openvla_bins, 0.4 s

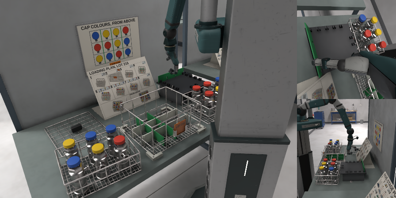R 111 -182 1363, -50 63 60, 77 64 -3, 46, tips 96 8 96, 23 68 98, 5 70 104. Base. Camera 1443, -6 -88 -46

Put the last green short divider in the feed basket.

141 96 189 131 167 149 162 123 120 130 128 128 128 128 128 128 128 128 128
